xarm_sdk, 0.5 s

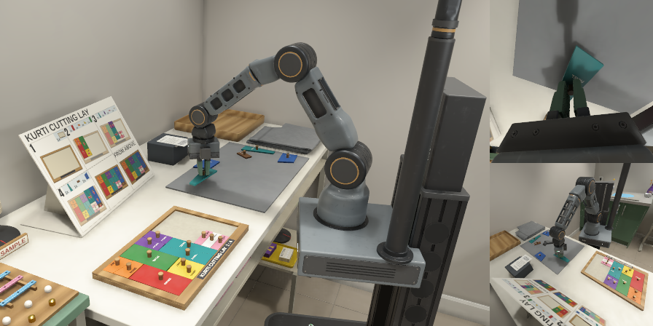R 493 -146 66, -1 0 -100, -94 -34 1, 10. Base. Camera 255 1140 651, 7 -92 -39, -99 -10 5
arm.set_servo_cartesian([493.3, -146.1, 66.2, 179.5, 0.1, -70.4])
arm.set_gripper_position(93)
base.move(0.0, 0.0, 0.0)

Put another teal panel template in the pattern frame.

arm.set_servo_cartesian([497.0, -20.6, 81.1, 179.3, 0.1, -102.8])
arm.set_gripper_position(0)
